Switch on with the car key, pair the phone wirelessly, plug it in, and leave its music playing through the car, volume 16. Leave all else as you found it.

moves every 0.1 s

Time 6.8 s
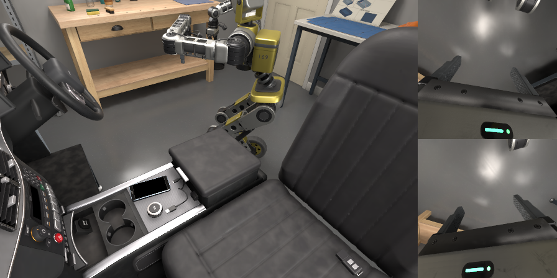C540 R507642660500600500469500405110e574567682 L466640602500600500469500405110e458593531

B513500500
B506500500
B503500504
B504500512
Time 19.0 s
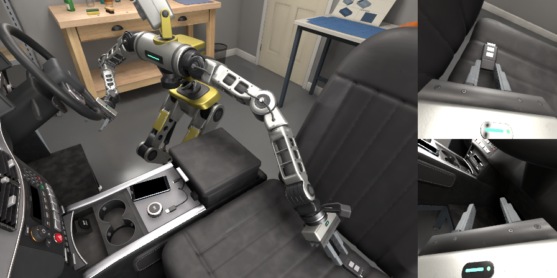C540 R377655451490509401437423499056e358635572 L594669321555564446430500429029e546603412

hold
hold
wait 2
R524501493500494493500 L489485503501501500500
R548501486500488486500 L477471506503504500500
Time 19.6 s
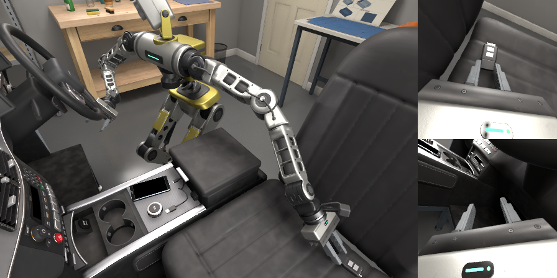C540 R381655449494510401434425497056e359637570 L593668321554565446429500429029e547599413

R557499485501485484500 L466467505505509499500
R557496486502484485500 L455475501508515500500
R557493487503483485500 L444483497511523500500e506480510
R556490487503482484500 L435489496512530499500e505489507
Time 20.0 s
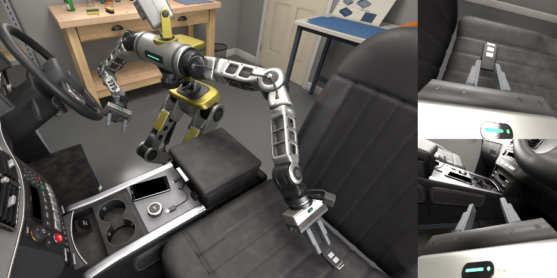C540 R406653443520510402421443478056e358643559 L574656322543571444416508447029e551586418

R554487486504481484500 L429493498512533498500
R550485487505481485500 L427494501512534497500
R531489492504488491500 L427495506511535497500
L427496510510536497500
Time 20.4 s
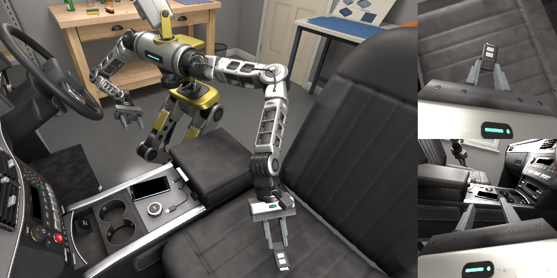C540 R426648438544509411419462456056e355642542 L543654323516580442402518497029e552583419

R500500500500499500500 L428496515508537496500
L429497520507537496500
L432498525506536497500
L433499529505536497500
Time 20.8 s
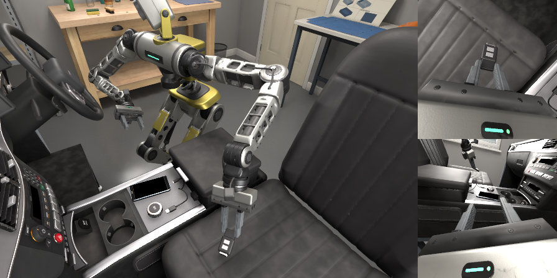C540 R426648438545509411419462455056e354642541 L512653331491586450416521551029e552584419

L435499533504537498500
L438499537504537498500
L441499541503537499500
L443499544502537500500
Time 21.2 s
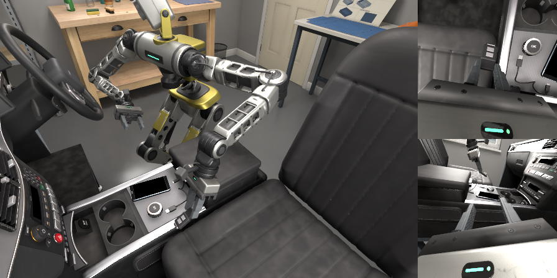C540 R426648438545509411419462455056e354642541 L485652347470589466457520588029e550587417

L446499548501537501500
L449499551500537501500
L453499555499536502500
L456498557499536504500
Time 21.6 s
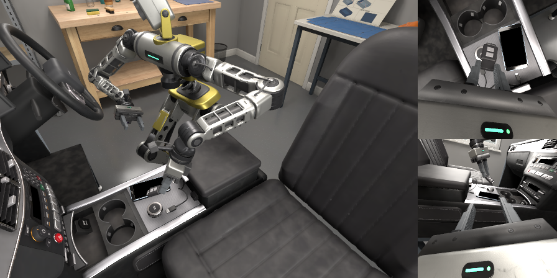C540 R426648438545509411419462455056e354642541 L462652370455588487510520598029e548593414

L459496560499536506500
L462496562499536507500
L466495563498536508500
L469493564498536510500
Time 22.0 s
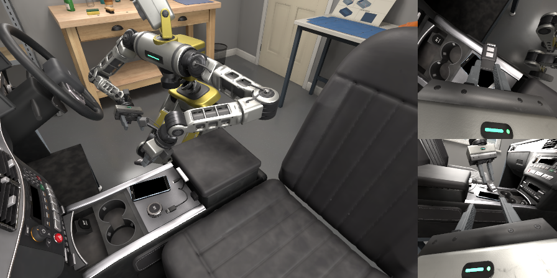C540 R426648438545509411419462455056e354642541 L445650397446584512558526578029e544600410

L472492566498535511500e485518490
L477492562498532511500e485520491
L487494538499520508500e489514495
L496498512e495503498
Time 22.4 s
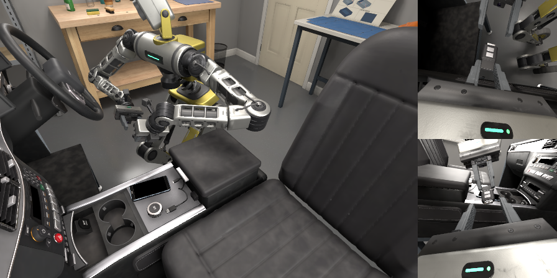C540 R426648438545509411419462455056e354642541 L436647421445576534581538545029e538608407

Le500499500
hold
hold
R503500492
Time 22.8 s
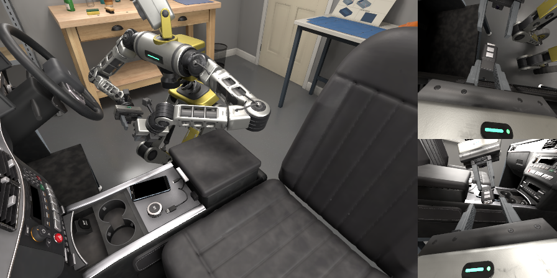C540 R426648438545509411419462455056e354642542 L436647421445576535581538545029e538608407

R507501483
R510501479500501500500
R510502480
R508501483
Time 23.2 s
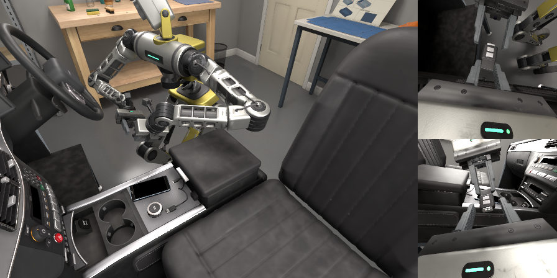C540 R430648430544509411419462456056e357644532 L436647421445576535581538545029e538608407

R506501487
hold
R501500498
R500500500
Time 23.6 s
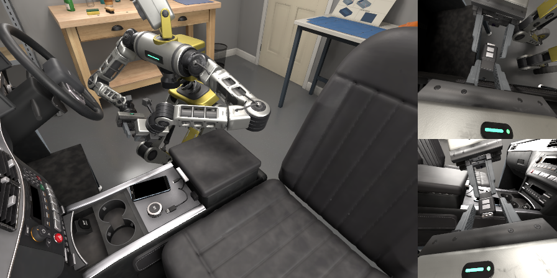C540 R431648426544509411419462456056e358645528 L436647421445576535581538545029e538608407

R500500500500500500460
R499500501500500500460
R499500500500500500464
hold
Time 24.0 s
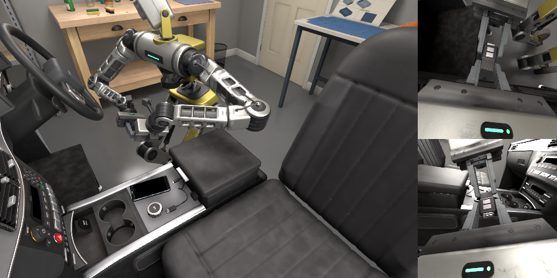C540 R432649426545509411419462455035e358644528 L435647421444576534580538546029e538608407

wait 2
L501501501500501499521
hold
L500500500500500500500
hold
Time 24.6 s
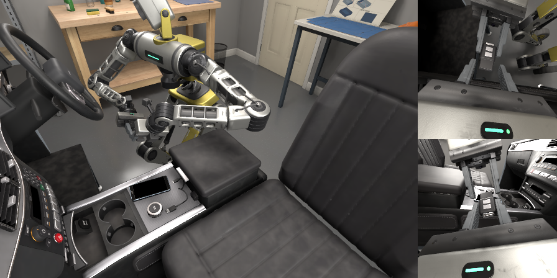C540 R431649426544509411419462456035e358644528 L436647421445576535581538546050e538608407

L500499500
L501497499
L504494497
L508489495
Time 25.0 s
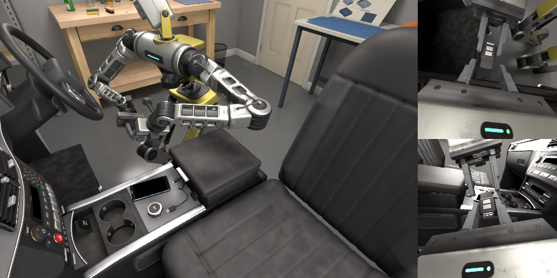C540 R431649426545509411419462455035e358644528 L437645420445576535581538546050e539607407

R499500503 L512484493
R496499508 L514481492
R483506516504503499500 L502483481501493501500
R462520524510509498500 L480487463503479503500
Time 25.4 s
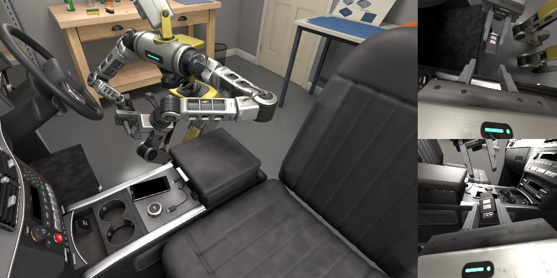C540 R426651432541513410417465457035e356643533 L439638413441575530576538553050e543601409

R446529528514514497500 L466490451505470505500
R440528530515517495500 L464491449506467506500
R438524529513520493500e499487551 L467491450507466507500
R436520528511524492500 L470490451508466507500
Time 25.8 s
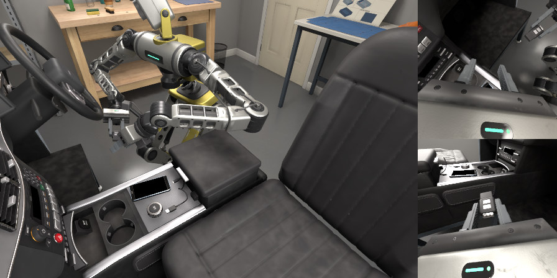C540 R399662444518530406405480476035e352637554 L424633391426567504538536585050e535608405

R433515527508527491500 L473490451509467507500
R430508525505529491500 L476490452509467507500
R429501524502530493500 L479490453509467508500
R429493523500531495500 L482491453509467509500
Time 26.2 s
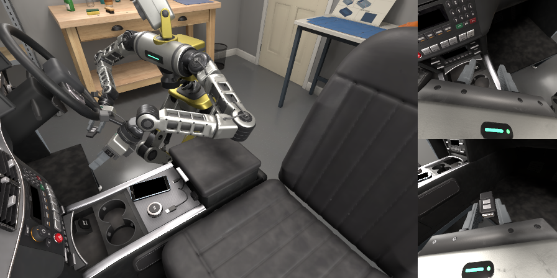C540 R369665456481536409402492517035e354630571 L414629371424560476489524596050e525614401

R430485522497531496500 L485492452509467509500
R432478522495531497500 L488492452508467510500
R435471523495531499500 L491493452508467510500
R439465524496530499500 L495496452508467510500
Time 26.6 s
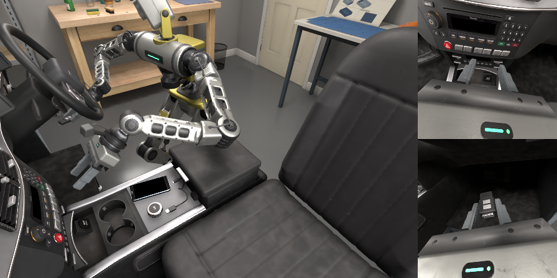C540 R340654466443533424419498559035e354624576 L410626350434555449442507581050e513619398

R445461522497527499500 L497497463505474508500
R453461518499523499500 L499499483502487504500
R461467511500518499500
R469475502501512499500
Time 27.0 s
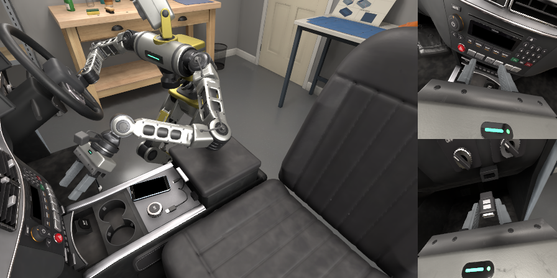C540 R321639472424533445442500581035e351619574 L410625343441553440429501570050e506622398

R478484498501507499500
R490492498
hold
L500500500
hold
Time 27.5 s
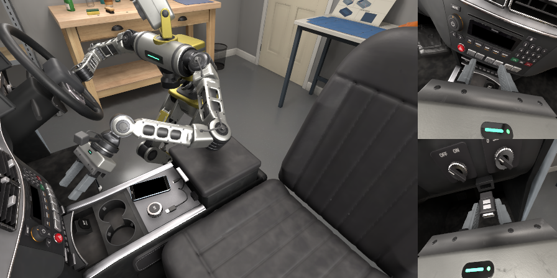C540 R317636472422534448445500583035e349620571 L409626343441553440429501570050e506622398

hold
hold
R501501501
hold
R500500500
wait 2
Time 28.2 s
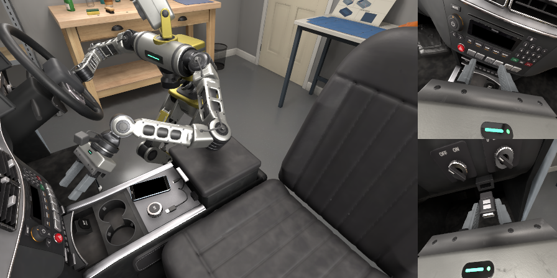C540 R317636472422534448445500583035e349620572 L409626343441553439429501570050e506622398

R494500496499499501500 L497500498500500501460
R489500492498498502500 L495501496500499502460
R487500491497497504500 L496501497500499501468
R488500493496497506500
